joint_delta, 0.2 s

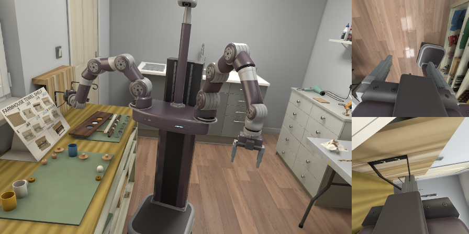R joints 86 39 51 70 39 -75 -102, -35 -756 205, -55 -83 1, 1 0 100, 2. L joints 39 16 20 106 0 38 -39, 337 415 207, 0 0 -100, 0 -100 0, 94. Torso joints 719. Base. Camera 1317 332 739, -90 -22 -37, -27 96 10

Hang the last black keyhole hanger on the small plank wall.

R500508499493499499501498 L500500500500500500501500 B500500500
